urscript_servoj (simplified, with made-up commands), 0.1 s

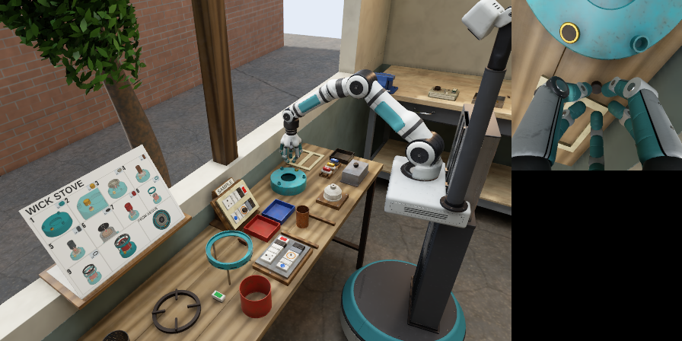R joints 16 47 80 1 53 18, 669 -171 72, 0 1 -100, 82 -57 -1, 32, tips 0 -24 147, 23 -7 146, 14 19 147, -14 19 147, -23 -7 146. Torso joints 664. Base. Camera 156 1370 1056, 36 -76 -54, -92 -39 -5
servoj([0.2799, 0.8288, 1.3957, 0.0167, 0.9187, 0.3179])
rq_move(203)
set_thumb([0.000, -0.024, 0.147])
set_index([0.023, -0.007, 0.146])
set_middle([0.014, 0.019, 0.147])
set_ring([-0.014, 0.019, 0.147])
set_little([-0.023, -0.007, 0.146])
set_torso([0.664])
set_base([0.000, 0.000, 0.0000])

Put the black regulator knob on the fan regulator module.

servoj([0.2827, 0.8537, 1.3921, 0.0134, 0.8929, 0.3255])
set_thumb([0.000, -0.023, 0.147])
set_middle([0.015, 0.020, 0.147])
set_ring([-0.015, 0.020, 0.147])
set_base([0.000, 0.000, 0.0001])
